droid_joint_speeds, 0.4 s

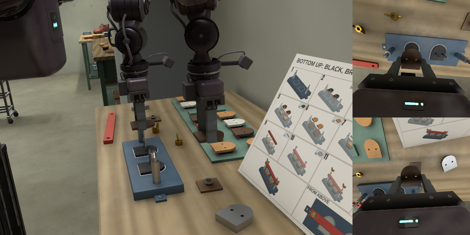R joints 108 36 -121 111 -66 7 -20, 435 -149 123, 0 0 -100, 6 -100 0, 53. L joints 101 14 -111 124 -69 -2 22, 300 20 107, 0 1 -100, 7 -100 -1, 53. Torso joints 797. Base. Camera 275 -854 398, 13 94 -31, 99 -16 -7

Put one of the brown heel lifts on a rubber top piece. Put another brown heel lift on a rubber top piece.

[0.00, 0.01, 0.00, 0.00, 0.00, 0.00, 0.00, 0.61, -0.07, -0.06, -0.04, -0.05, 0.02, -0.07, 0.01, 0.61, 0.001, 0.000, 0.000, 0.000]
